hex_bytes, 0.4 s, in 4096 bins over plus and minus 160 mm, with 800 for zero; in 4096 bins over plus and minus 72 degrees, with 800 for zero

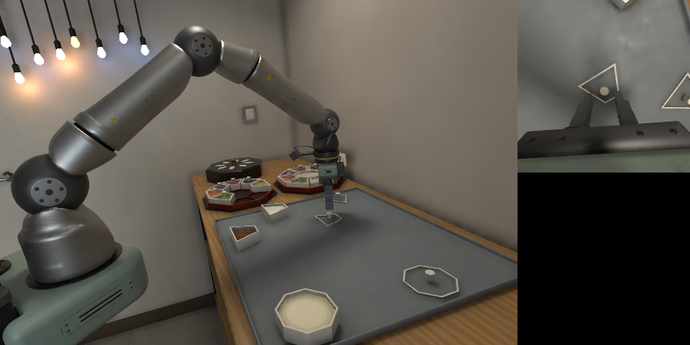R 160 326 784, -1 100 0, 19 0 98, 34. Camera 1208, -3 26 96, 99 12 0

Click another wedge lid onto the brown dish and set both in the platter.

7FF80C85B800800800B02
